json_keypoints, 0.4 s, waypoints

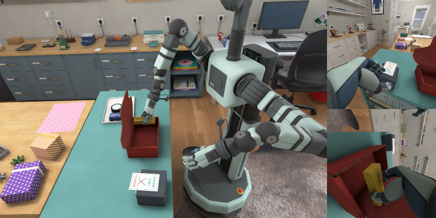R 517 -57 103, 51 -19 -84, 34 94 0, 35, tips 12 14 105, 20 62 106, 5 62 105, -8 36 47. L 443 330 210, 28 -69 -67, -93 -37 0, 32, tips 12 -17 105, 18 -61 105, 3 -62 105, -10 -62 102. Base. Camera 679 749 788, -26 -75 -60, -94 35 -4
{"right": {"points": [455.3, -33.9, 203.8, 507.5, -82.4, 103.4, 526.2, -30.6, 103.2], "thumb": [12.3, 14.2, 104.5], "index": [19.9, 61.9, 105.5], "middle": [5.1, 61.9, 105.5], "ring": [-8.5, 35.7, 46.6]}, "left": {"points": [409.6, 412.7, 289.6, 418.8, 320.0, 209.6, 467.3, 339.5, 209.6], "thumb": [12.5, -16.7, 104.6], "index": [17.6, -61.3, 105.1], "middle": [3.5, -61.8, 105.1], "ring": [-10.4, -62.2, 102.2]}, "base": [0.0, 0.0, 0.000]}

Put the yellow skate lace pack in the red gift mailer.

{"right": {"points": [459.0, -36.0, 178.2, 513.6, -77.4, 77.7, 527.3, -39.7, 77.6], "thumb": [13.7, 27.3, 102.2], "index": [19.4, 55.9, 104.5], "middle": [4.7, 55.7, 104.1], "ring": [-8.4, 35.3, 47.0]}, "left": {"points": [409.4, 413.0, 289.6, 418.7, 320.4, 209.5, 467.1, 339.9, 209.6], "thumb": [12.3, -16.7, 104.7], "index": [17.6, -61.2, 105.3], "ring": [-10.4, -62.0, 102.2]}, "base": [-0.1, 0.2, 0.000]}
